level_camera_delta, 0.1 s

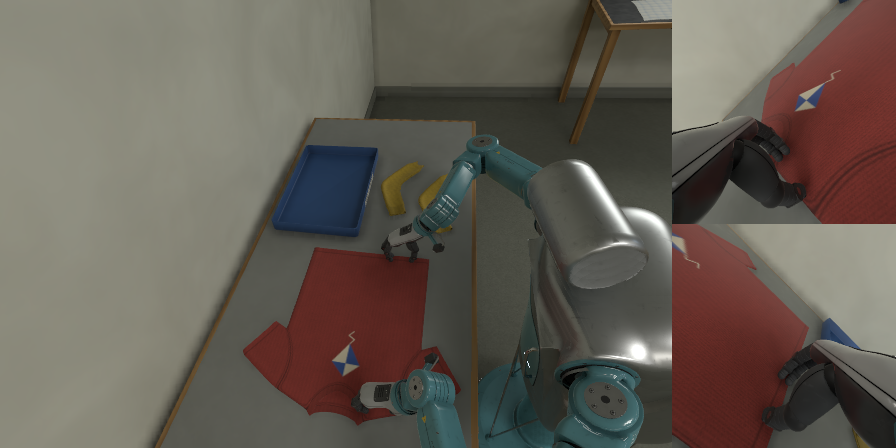R 86 944 744, 0 100 0, -97 0 24, 45, tips 15 17 124, 21 77 126, 4 77 125. L -13 945 315, 0 100 0, 97 0 -23, 45, tips 15 -17 124, 21 -77 125, 4 -77 125. Base. Camera 962, -9 72 69, 99 12 0

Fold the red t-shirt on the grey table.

R500501500500500500501t500500500i500500500m500500500 L500501500t500500500i500500500m500501500 B500500500
